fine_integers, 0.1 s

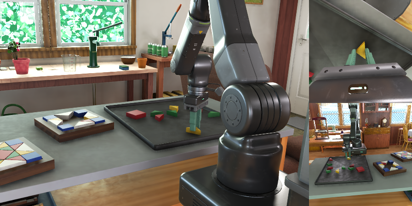R 442 -123 893, 0 0 -100, -50 86 0, 28. Base. Camera -445 547 1278, 84 -47 -26, -48 -87 2
44219,-12290,89312,-8210,30295,-3,2771,0,0,0

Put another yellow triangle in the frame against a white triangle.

44249,-12379,89840,-8200,30291,-5,2279,1,-1,0
